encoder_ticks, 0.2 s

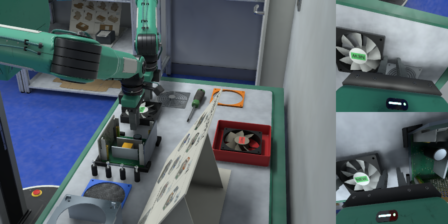R joints 92 15 -117 105 -96 63 90, 485 -5 32, 1 1 -100, 1 -100 -1, 26. L joints 81 43 -105 115 75 -74 76, 484 171 32, -1 0 -100, -1 100 0, 25. Torso joints 682. Base. Camera 860 -1146 795, -19 84 -52, 98 22 0
3099,2220,712,3241,960,2767,3075,26,2973,2535,851,3359,2899,1205,2913,25,682,0,0,2048

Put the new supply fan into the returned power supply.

3096,2219,711,3239,958,2766,3075,45,2968,2538,851,3360,2892,1212,2913,45,682,0,0,2048
